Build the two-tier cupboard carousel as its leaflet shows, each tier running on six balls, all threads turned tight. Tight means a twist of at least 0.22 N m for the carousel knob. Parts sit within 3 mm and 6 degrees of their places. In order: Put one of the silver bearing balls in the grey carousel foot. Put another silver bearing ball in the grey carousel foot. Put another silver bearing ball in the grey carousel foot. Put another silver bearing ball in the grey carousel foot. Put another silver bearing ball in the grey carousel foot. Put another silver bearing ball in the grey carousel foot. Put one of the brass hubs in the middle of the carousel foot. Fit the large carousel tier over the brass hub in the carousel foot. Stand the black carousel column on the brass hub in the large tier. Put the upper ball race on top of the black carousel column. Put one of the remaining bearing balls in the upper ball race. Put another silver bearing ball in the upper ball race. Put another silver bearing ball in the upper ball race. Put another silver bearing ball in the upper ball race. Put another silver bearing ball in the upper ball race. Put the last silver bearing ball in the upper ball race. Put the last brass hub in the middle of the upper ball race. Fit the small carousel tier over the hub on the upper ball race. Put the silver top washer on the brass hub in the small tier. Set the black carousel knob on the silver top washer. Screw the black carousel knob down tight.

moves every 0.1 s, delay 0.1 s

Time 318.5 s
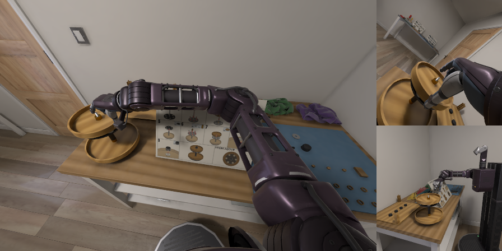C546 R431571329456588517415453523057t513492604i513586604m505536568r492533563l481532562e536554323 E484546

Ri500501500r500500496l500500497
R500498499t500506501i500495501l501500498
R504489501500501499500t500511499i500486495
R510480503499503498500t500515493i500484490
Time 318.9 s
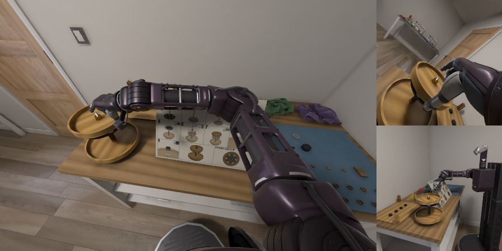C546 R431571330456588517415453523059t513491603i513588604m505536563r491533557l482532551e536554323 E484546

R524476509498508498500t500514487i500486487
R539477514497512497500t500510491i500496496r500501499
R550480519496514496500t499507498i500494499m500500498r500501498l500500499e539482496
R553484520496515496500t499500499i500499498m500500499r500500499l500500499e539484494
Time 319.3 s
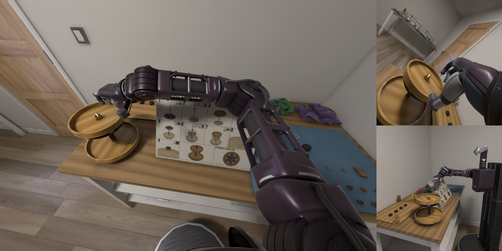C546 R440563333460590519416456533033t514508594i513570593m505536563r492533556l482533550e543548323 E484546

R553487521496516496500t500502500i500498499e540488492
R554489521496516497500t500509498i501491498m500500499r500500498l500500499e540489489
R553490522495516498500t501519495i502483495m500500497l500500498
R554491522496516498500i502483494r500500497l501500498
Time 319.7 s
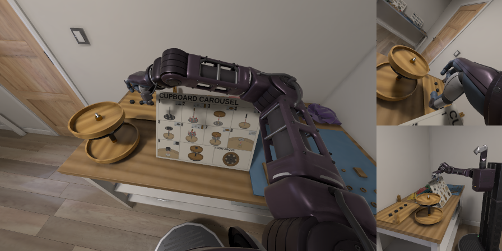C546 R462558342468593521424462552027t513512594i513567593m505536562r492534555l482533549e559543320 E484546

R554492523496516499500t500492498i499509499m500500502r500500502l500500502
R554493522497516500500m500500502r500500502l500500501
R554494522497516501500m500500503
R554495522497517501500r500500501l500500501
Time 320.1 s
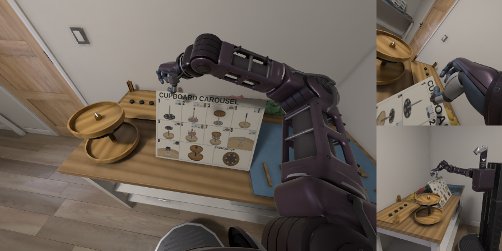C546 R484554352474594522437466570021t513516591i514563591m505536561r492534555l482533549e574542314 E484546

R555496522496517501500e531501480
R556498522496517502500e529500479
R556499520497516502500
R556501519497516502500
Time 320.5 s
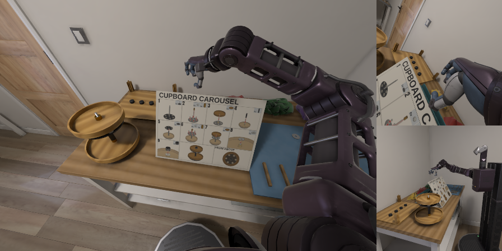C546 R506553361476594523456469584030t513510591i513569591m505536562r492534555l482533550e586543307 E484546

R556503518497516502500
R557506517496517503500
R557508514496517502500
R557509512497517502500
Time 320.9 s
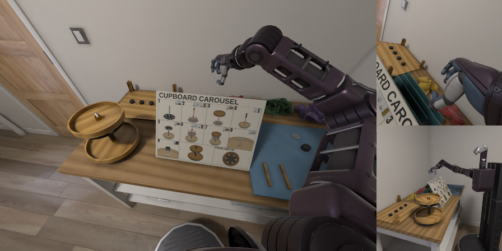C546 R532555370478595523480472594030t513510591i513569591m505536562r492534556l482533550e596546297 E484546

R557512509497516501500
R556515506496516501500
R556518504496517501500
R555520502495518501500
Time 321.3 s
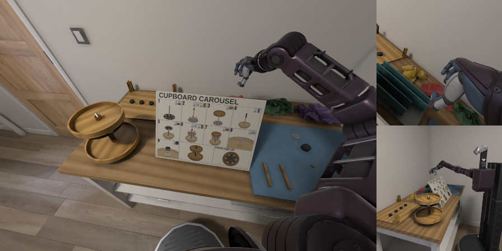C546 R556561374481596523503477597030t513510591i513569591m505536562r492534556l482533550e602548289 E484546

R554523499495517500500
R553525497495518500500
R552527494495518500500
R551528493494518499500
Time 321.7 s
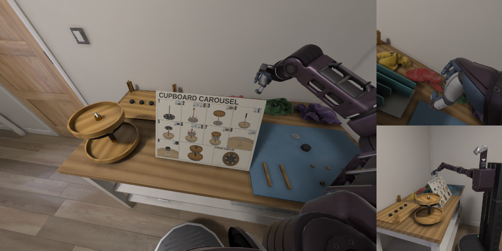C546 R578570373485597520527484595030t513510591i513569591m505536562r492534556l482533550e607550282 E484546

R550530491494518499500
R548532490493518499500
R547533488493519499500
R547533488494519499500
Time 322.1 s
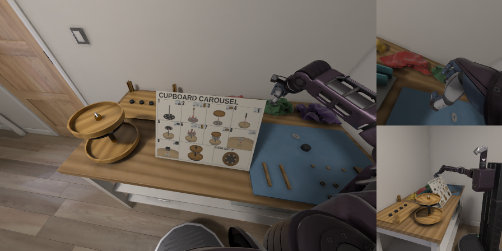C546 R598583370490598514549492587030t513510591i513569591m505536562r492534556l482533550e609552277 E484546

R547535487494519498500
R546535486494519498500
R545536486494520498500
R544536486495519498500
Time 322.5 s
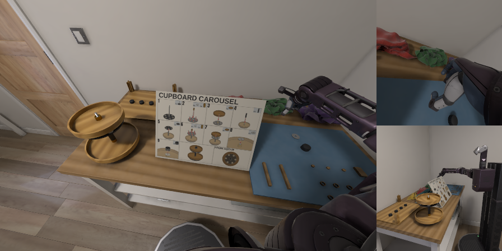C546 R618597364494600508570498571030t513510591i513569591m505536562r492534556l482533550e609553276 E484546

R543536485495519498500
R540535485495518498500
R534532487496516498500
R528528490497513498500
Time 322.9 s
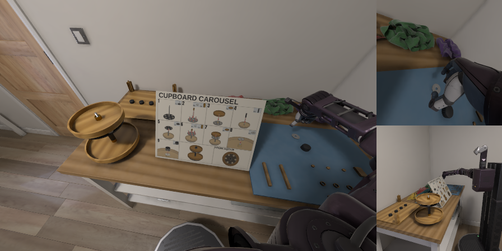C546 R633610359497600503585501553030t513510591i513569591m505536562r492534556l482533550e608555278 E484546

R520522493498509498500e495504511
R512517495499506499500
R505509497500503499500
R501505498
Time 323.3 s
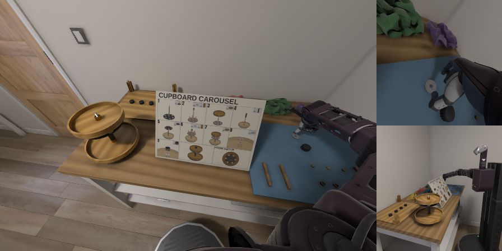C546 R642620356499600500591501541030t513510591i513569591m505536562r492534556l482533550e606557282 E484546

hold
hold
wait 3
R498499500
hold
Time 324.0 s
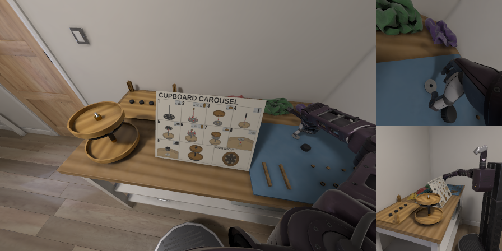C546 R643621356500600500592500540030t513510591i513569591m505536562r492534556l482533550e606557283 E484546

hold
hold
R499507499
R499514499
R499518499
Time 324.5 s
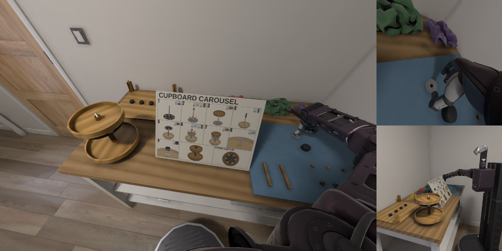C546 R643622356500600500592500540030t513510591i513569591m505536562r492534556l482533550e606558283 E484546

R499516499
R499512499
R499507499
hold
